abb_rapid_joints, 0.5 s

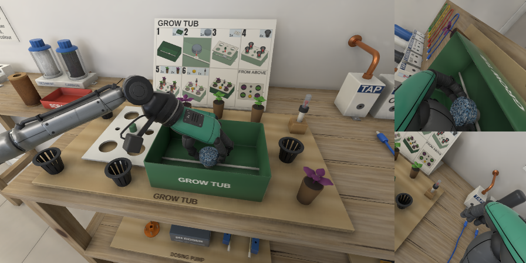R joints 43 110 7 122 107 -81 33, 398 -329 292, 0 0 -100, 100 0 0, 96, tips 15 -12 123, 21 106 124, 4 106 125, -13 107 122, -28 104 102. L joints 78 44 -66 106 97 -60 -46, 494 19 51, 21 -15 -97, 10 99 -13, 41, tips 16 -19 124, 23 -74 126, 6 -76 125, -10 -42 56, -22 -42 51. Torso joints 193. Base. Head 6 29. Camera 173 9 389, 77 9 -63, 10 -100 -2
T_ROB_R: MoveAbsJ [42.7,109.8,6.5,121.9,107.4,-80.6,32.6], vmax, fine, tool0;
T_ROB_R: g_MoveTo 96.0;
T_ROB_R: Set_thumb [15.0,-12.0,123.1];
T_ROB_R: Set_index [21.1,105.6,124.2];
T_ROB_R: Set_middle [4.0,106.3,125.3];
T_ROB_R: Set_ring [-12.5,106.7,121.6];
T_ROB_R: Set_little [-28.2,104.3,102.2];
T_ROB_L: MoveAbsJ [78.5,44.3,-66.2,105.9,97.1,-59.6,-46.2], vmax, fine, tool0;
T_ROB_L: g_MoveTo 40.7;
T_ROB_L: Set_thumb [15.8,-18.9,124.4];
T_ROB_L: Set_index [23.4,-73.5,125.6];
T_ROB_L: Set_middle [5.8,-75.8,125.0];
T_ROB_L: Set_ring [-10.5,-42.2,56.2];
T_ROB_L: Set_little [-22.1,-41.6,50.7];
Set_torso [192.9];
Set_base [0.0,0.0,0.0];
Set_head [5.6,28.6];

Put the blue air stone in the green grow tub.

T_ROB_L: MoveAbsJ [77.8,44.3,-66.5,105.7,96.9,-59.2,-46.7], vmax, fine, tool0;
T_ROB_L: g_MoveTo 25.5;
T_ROB_L: Set_thumb [15.5,-25.9,123.8];
T_ROB_L: Set_index [23.6,-70.7,124.6];
T_ROB_L: Set_middle [6.1,-71.2,124.2];
T_ROB_L: Set_ring [-10.7,-42.4,56.0];
T_ROB_L: Set_little [-21.8,-41.5,50.6];
